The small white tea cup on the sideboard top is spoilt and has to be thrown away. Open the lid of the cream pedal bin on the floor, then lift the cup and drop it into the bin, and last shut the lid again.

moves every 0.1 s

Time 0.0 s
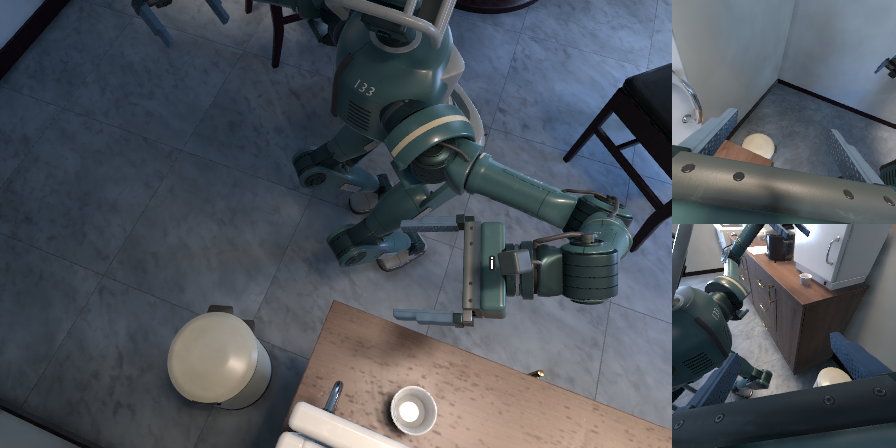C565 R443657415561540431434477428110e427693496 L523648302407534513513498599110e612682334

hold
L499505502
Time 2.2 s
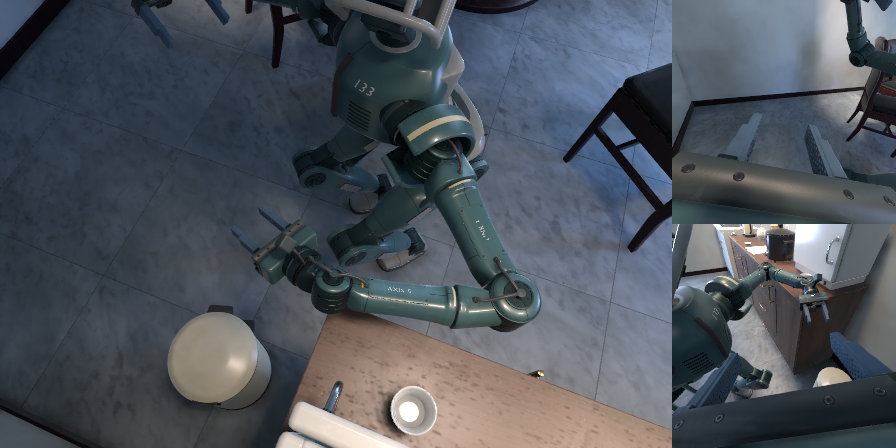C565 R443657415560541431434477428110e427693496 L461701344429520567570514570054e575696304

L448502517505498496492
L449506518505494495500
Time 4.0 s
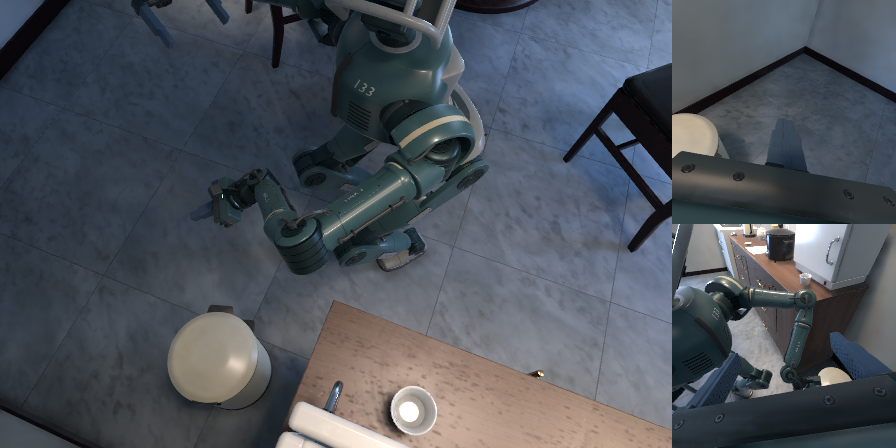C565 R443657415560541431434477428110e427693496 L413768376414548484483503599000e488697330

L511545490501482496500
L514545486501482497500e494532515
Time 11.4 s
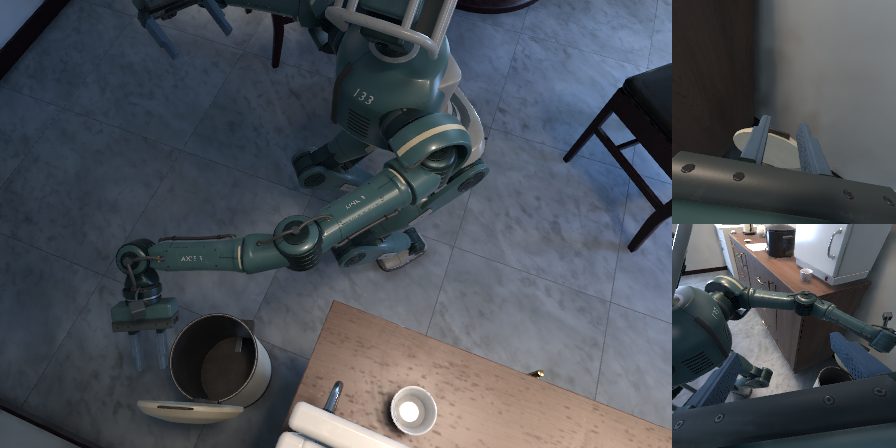C565 R443664415561540431434477428110e427700496 L415734282507554416400501492033e485703333

L520449502504504500509e528467468
L527453501503508500500
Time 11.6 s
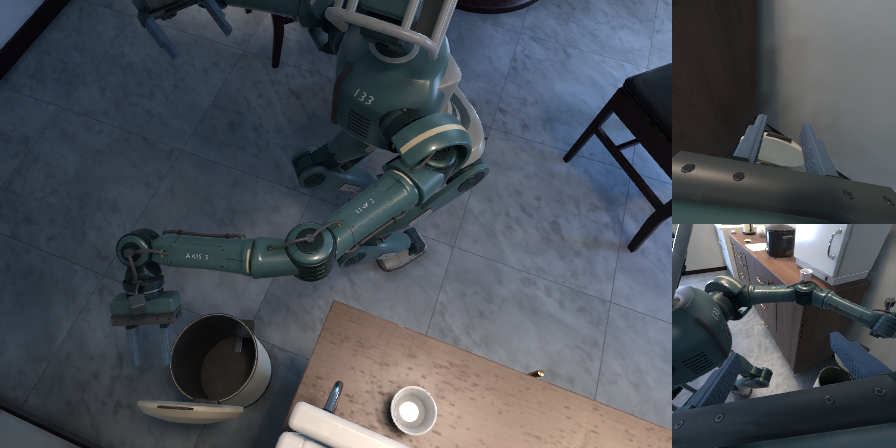C565 R443664415561540431434477428110e427700496 L419723282503557418400500497042e491696326

L532455502502511500508
L537459502501514501500
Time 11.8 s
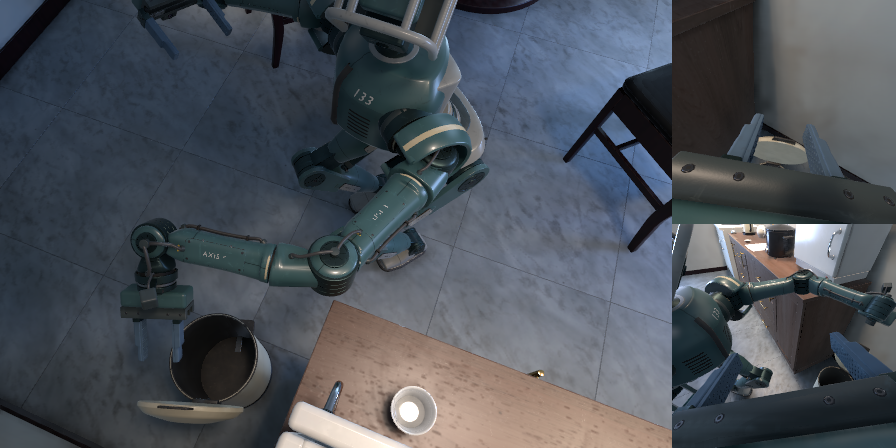C565 R443663415561540431434477428110e427700496 L426714283495558418400500506050e501691318

L540463502500516500509
L542466502500518500500
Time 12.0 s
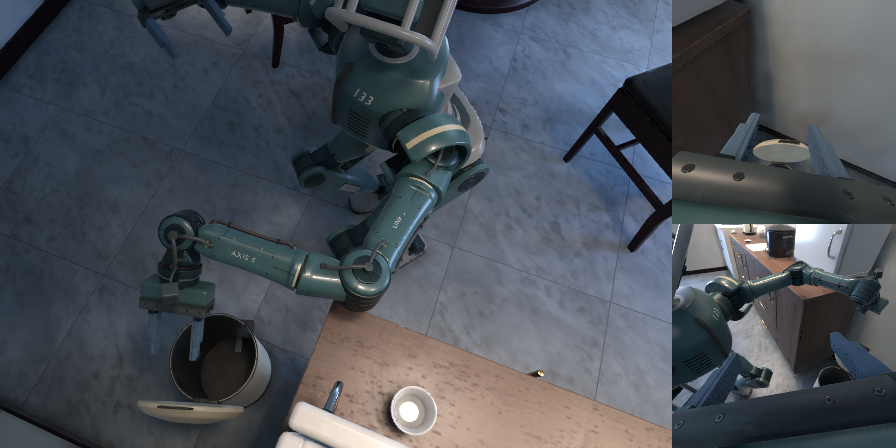C565 R443663415561540431434477428110e427700496 L435706283485558420402500519059e513688311

L543470503500518500509
L545473503500518500500
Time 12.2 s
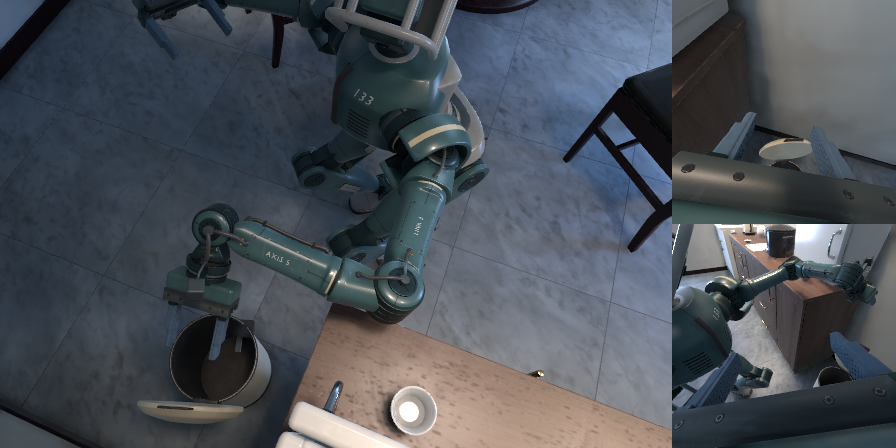C565 R443664415561540431434477428110e427700496 L445700284474558423405500532067e525687305

L547476502500518500508
L548479502499517500500
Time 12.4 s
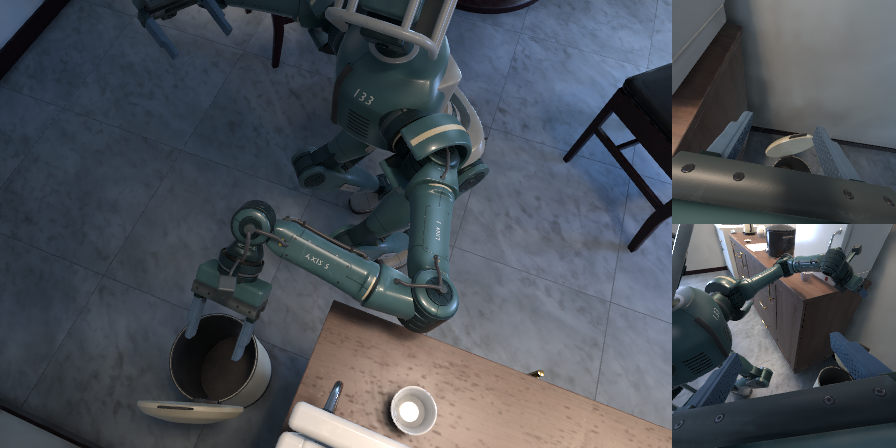C565 R443664415561540431434477428110e427700496 L455695285464557427410500544075e539688302

L551482503499516500509
L552486503500513500500
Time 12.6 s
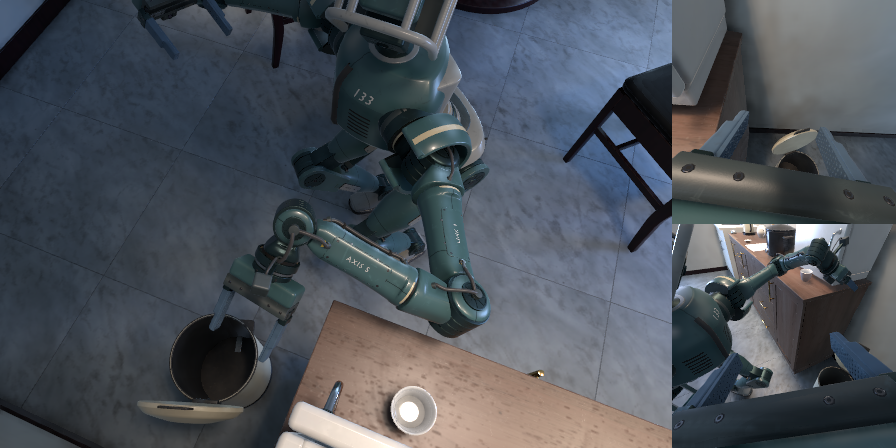C565 R443664415561540431434477428110e427700496 L466691285456557431416500554084e552690301

L553489502500510500509
L555494500
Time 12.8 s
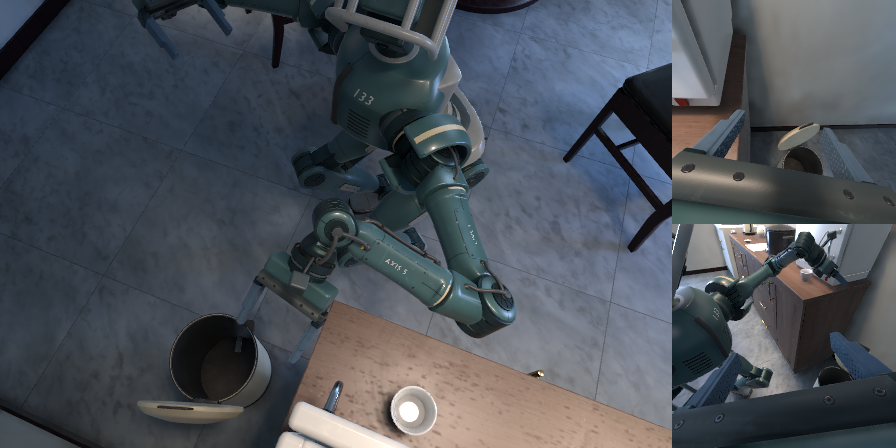C565 R443663415561540431434477428110e427700496 L477688286451556434419500559093e564694301

L556499498501500499507
L557504495501496499500
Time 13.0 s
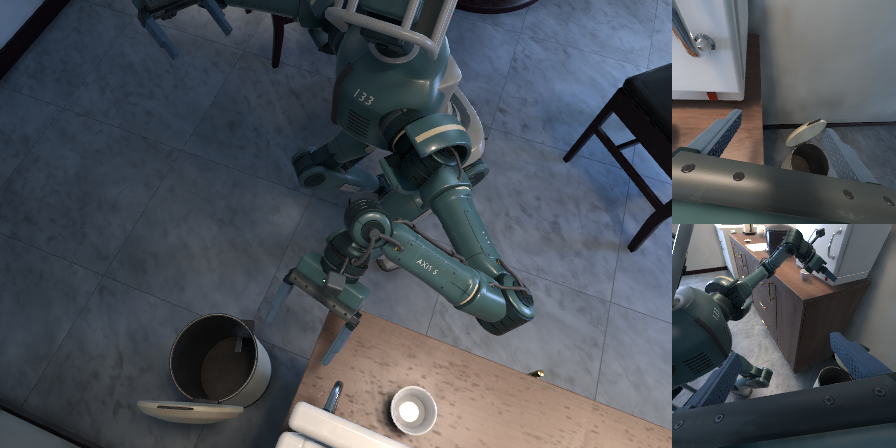C565 R443664415561540431434477428110e427700496 L486688286451557434419500559100e573698304

L557507492501493499500
L557510488501490499500e535526517
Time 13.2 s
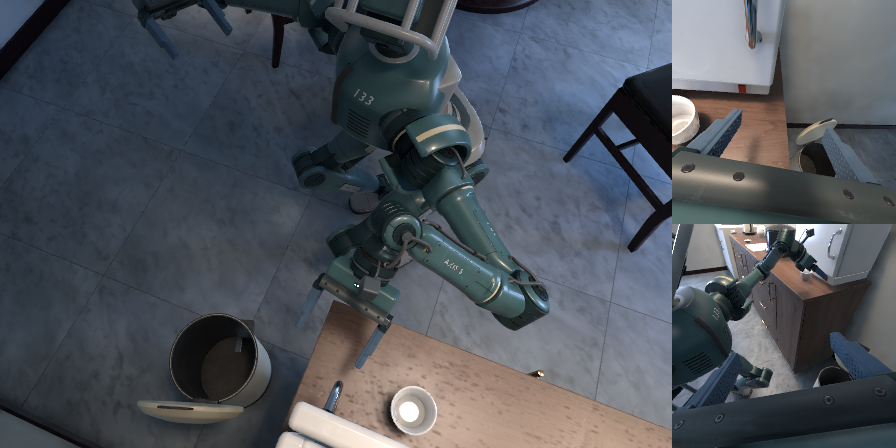C565 R443663415561540431434477428110e427700496 L502690283456557431416500554100e582703307

L555510486501489500500e532526518
L555511483500490500500e529528521
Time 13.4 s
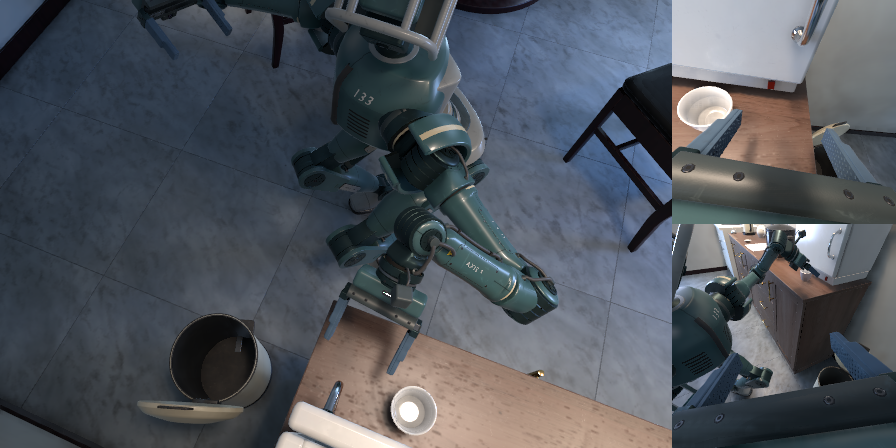C565 R443663415561540431434477428110e427700496 L514692280461558428412499547100e589709311

L553510483500490499500
L548509483500491500500
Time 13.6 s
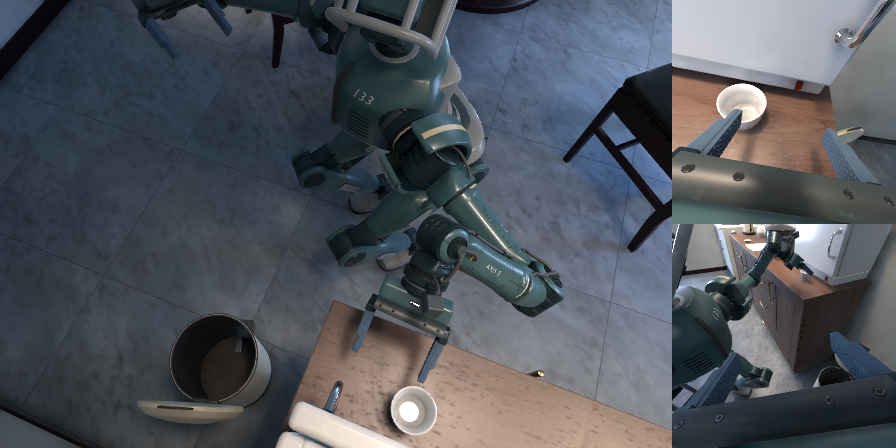C565 R443663415561540431434477428110e427700496 L525694277467558425409500541100e595715316

L541507485500493500500
L532505488500495500500
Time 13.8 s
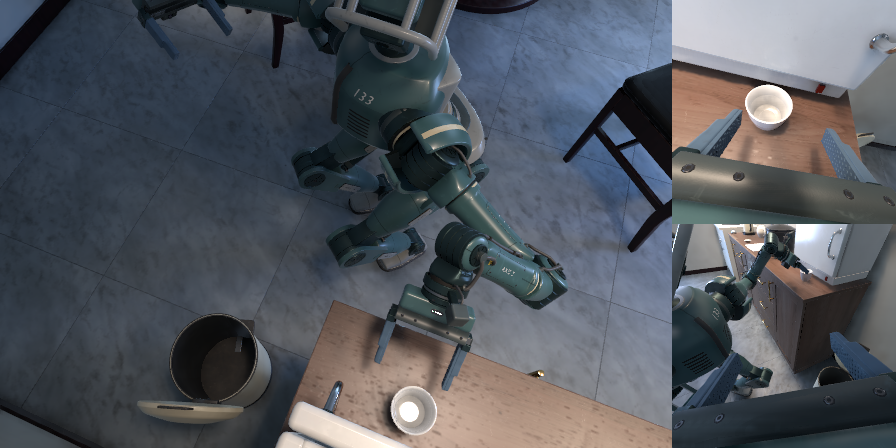C565 R443664415561540431434477428110e427700496 L533696273470558424407499536100e600719320

L522503491500496500500
L511502495
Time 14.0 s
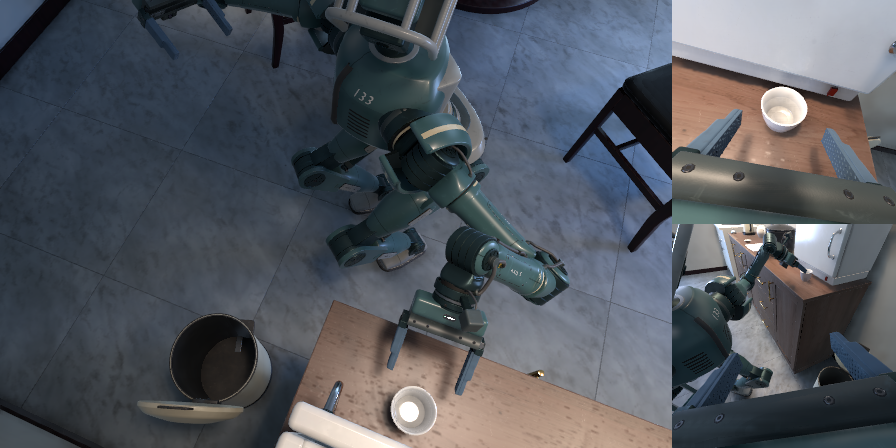C565 R443664415561540431434477428110e427700496 L537696272472558423406499534100e602721323

hold
hold
hold
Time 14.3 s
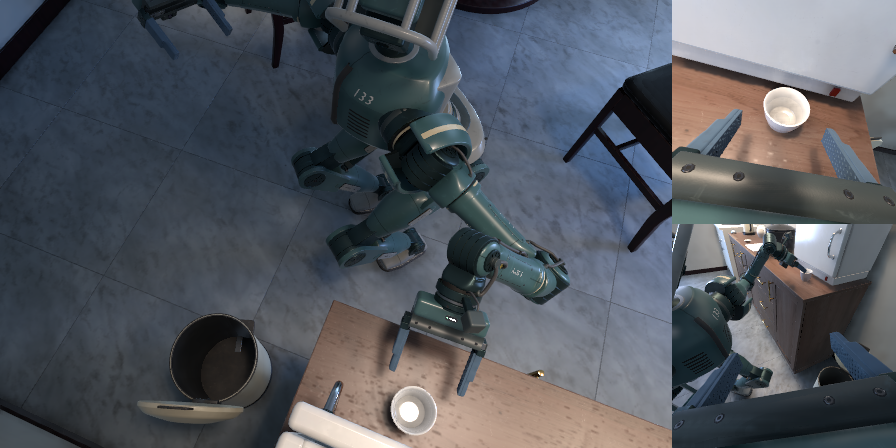C565 R443664415561540431434477428110e427700496 L538696272472558423406499534100e602721323

hold
L498506496
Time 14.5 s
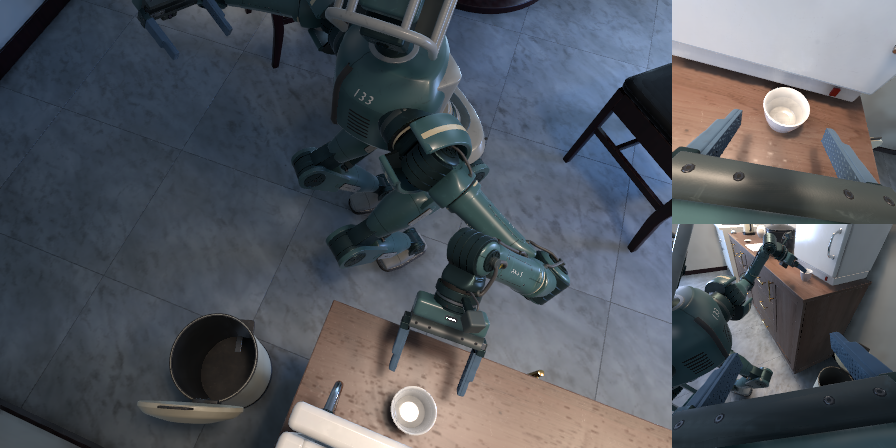C565 R443664415561540431434477428110e427700496 L537697271472557423406499534100e602721323

L496512492
L495518486e503506505
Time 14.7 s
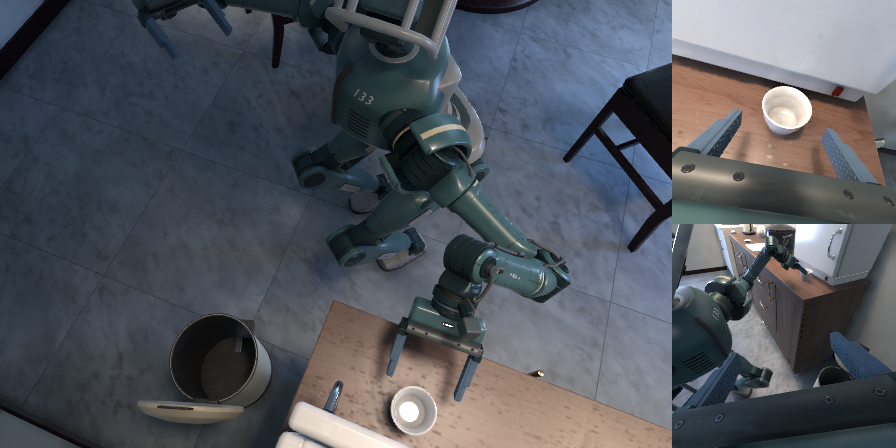C565 R443664415560540431434477428110e427700496 L537700269472558423406499534100e603722324

L493520483500500500494e502506504
L492521480e503504504
